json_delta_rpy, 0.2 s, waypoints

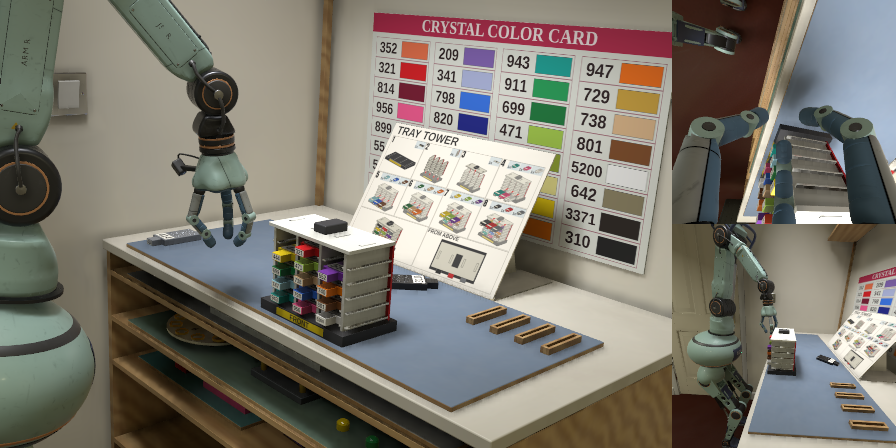R 296 -80 123, 11 -1 -99, 97 -19 11, 37, tips 0 -26 147, 23 13 147, -23 13 146. Base. Camera -471 -1240 527, 64 73 -26, 76 -65 5

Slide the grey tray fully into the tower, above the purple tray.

{"arm": {"position": {"x": 7.2, "y": 64.6, "z": -10.3}, "rotation": {"roll": 0.4, "pitch": -2.5, "yaw": 1.6}, "index": {"index_x": -0.1, "index_y": -0.2, "index_z": 0.0}, "middle": {"middle_x": -1.0, "middle_y": 0.1, "middle_z": 0.2}}, "base": {"forward": -0.1, "left": 0.2, "turn_left": 0.0}}
